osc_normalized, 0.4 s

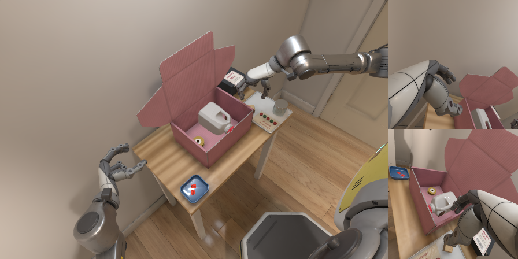R 544 -194 195, -2 4 -100, 80 60 1, 66, tips 12 10 134, 26 92 136, 7 91 135, -11 44 71. L 608 320 285, 16 -93 -34, -99 -17 0, 65, tips 12 -10 134, 26 -91 136, 7 -91 135, -11 -43 71. Base. Camera 201 370 860, 48 -35 -81, -68 -73 -9

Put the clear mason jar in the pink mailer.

[-0.194, -0.507, -0.198, -0.033, -0.020, 0.131, -0.27, 0.000, 0.000, 0.000, 0.000, 0.000, 0.000, 0.000, 0.000, 0.000, 0.000, 0.000, 0.000, 0.000, -0.002, 0.001, 0.000, 0.000, 0.000, -0.25, 0.000, 0.000, 0.000, 0.000, 0.000, 0.000, 0.000, 0.000, 0.000, 0.000, 0.000, 0.000, 0.000, 0.000, 0.000]
